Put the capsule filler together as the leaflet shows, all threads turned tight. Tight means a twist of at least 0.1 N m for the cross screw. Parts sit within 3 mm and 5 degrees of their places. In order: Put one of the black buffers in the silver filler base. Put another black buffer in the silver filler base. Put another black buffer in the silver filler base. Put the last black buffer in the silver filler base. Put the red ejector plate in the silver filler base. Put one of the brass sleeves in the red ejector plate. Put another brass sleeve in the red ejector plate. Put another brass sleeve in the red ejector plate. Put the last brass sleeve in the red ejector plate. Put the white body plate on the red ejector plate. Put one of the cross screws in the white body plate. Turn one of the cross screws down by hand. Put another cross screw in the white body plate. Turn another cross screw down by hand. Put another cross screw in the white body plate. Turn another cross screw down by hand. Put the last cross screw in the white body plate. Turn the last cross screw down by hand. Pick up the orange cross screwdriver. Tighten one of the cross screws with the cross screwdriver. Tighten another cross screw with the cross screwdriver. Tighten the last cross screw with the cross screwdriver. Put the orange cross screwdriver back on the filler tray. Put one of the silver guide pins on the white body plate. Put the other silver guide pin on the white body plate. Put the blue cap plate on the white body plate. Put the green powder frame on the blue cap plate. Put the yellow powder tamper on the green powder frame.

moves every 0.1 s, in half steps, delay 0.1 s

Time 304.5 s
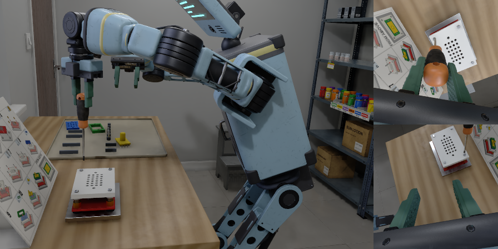C515 R453546535503574433400501496052e467543638 L431554491500600502589501455033e497512454

L512496512516430495500e511504487
L513496513516428492500
L514498515515428491500
L514500515516428488500
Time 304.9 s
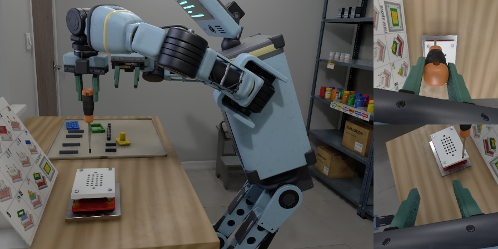C515 R453546535503574433400501496052e467543638 L434552494500599514600499510033e500512450

L514502515517428485500
L515504517516428483500e516508483
L517506516516428483500
L518506517516430481500
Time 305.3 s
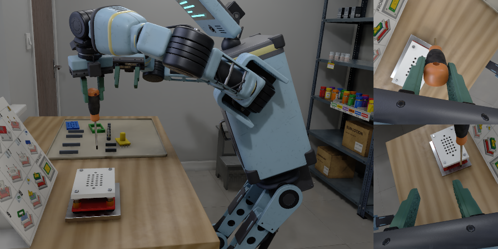C515 R453546535503574433400501496052e467543638 L437553498500597525580485558033e503513447

L518504517517430478500
L518506517516430476500
L518508517515432475500e515506486
L518506517516434472500e515506486
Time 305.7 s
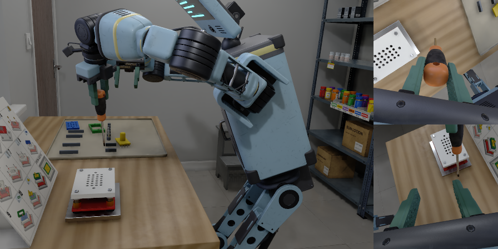C515 R453546535503574433400501496052e467543638 L440554501499594534543469585033e506512445

L518506517516434469500e515506486
L518504517516434469500e518502487
L518506517517436466500e518504487
L518506517516436465500e518506487
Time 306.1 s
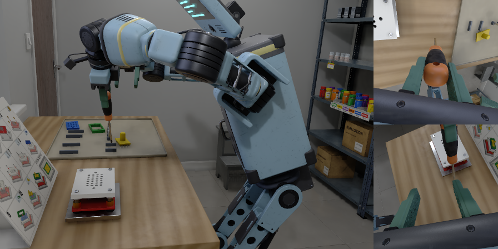C515 R453546535503574433400501496052e467543638 L444555505499589545491455589033e510513442

L517504516515436463500e516506488
L517506516517438462500
L518504517517440459500
L519506516516442457500
